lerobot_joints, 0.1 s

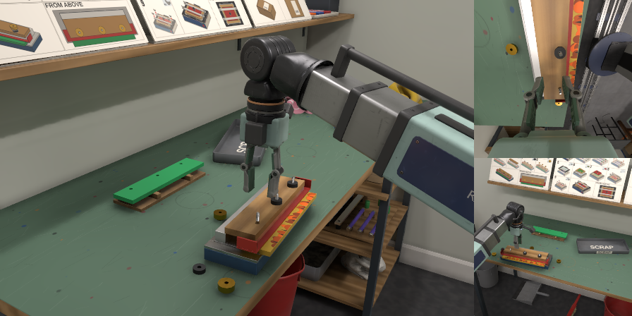R joints 14 106 57 57 1 -106 -108, 586 -129 117, 0 1 -100, -100 -8 0, 34. Torso joints 495. Base. Camera 235 565 469, 47 -81 -36, -86 -51 3
{"j1.pos": 13.7, "j2.pos": 106.1, "j3.pos": 57.0, "j4.pos": 57.0, "j5.pos": 0.5, "j6.pos": -106.2, "j7.pos": -108.2, "grip.pos": 35, "t1.pos": 495.5, "forward.pos": 0.0, "left.pos": 0.0, "turn_left.pos": 0.0}

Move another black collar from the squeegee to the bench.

{"j1.pos": 17.8, "j2.pos": 106.0, "j3.pos": 56.9, "j4.pos": 56.9, "j5.pos": 0.1, "j6.pos": -106.1, "j7.pos": -112.5, "grip.pos": 36, "t1.pos": 495.5, "forward.pos": 0.0, "left.pos": 0.1, "turn_left.pos": 0.0}
